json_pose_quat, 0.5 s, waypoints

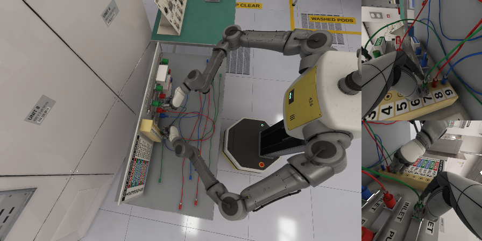R 762 29 1040, 86 1 -50, -1 100 -1, 11, tips 15 32 134, 17 70 136, 7 48 77, -11 44 71. L 762 161 878, 79 1 -62, 0 100 1, 11, tips 15 -31 134, 17 -70 135, 7 -48 77, -11 -44 71. Base. Camera 546 369 1877, 12 -29 -95, -98 -16 -7
{"right": {"position": [0.762, 0.029, 1.040], "rotation": [0.498, -0.006, 0.867, 0.000], "gripper": 0.011, "thumb": [0.015, 0.032, 0.134], "index": [0.017, 0.070, 0.136], "middle": [0.007, 0.048, 0.077], "ring": [-0.011, 0.044, 0.071]}, "left": {"position": [0.762, 0.161, 0.878], "rotation": [0.438, 0.000, 0.899, 0.003], "gripper": 0.011, "thumb": [0.015, -0.031, 0.134], "index": [0.017, -0.070, 0.135], "middle": [0.007, -0.048, 0.077], "ring": [-0.011, -0.044, 0.071]}, "base": [0.000, 0.000, 0.000]}

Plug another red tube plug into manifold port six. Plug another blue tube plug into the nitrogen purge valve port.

{"right": {"position": [0.702, -0.049, 1.065], "rotation": [0.473, 0.151, 0.865, -0.065], "thumb": [0.016, 0.032, 0.134], "index": [0.017, 0.071, 0.135], "middle": [0.007, 0.047, 0.080], "ring": [-0.011, 0.043, 0.071]}, "left": {"position": [0.682, 0.248, 0.901], "rotation": [0.423, -0.154, 0.890, 0.064], "gripper": 0.012, "thumb": [0.015, -0.031, 0.135], "middle": [0.007, -0.047, 0.080], "ring": [-0.011, -0.043, 0.071]}}
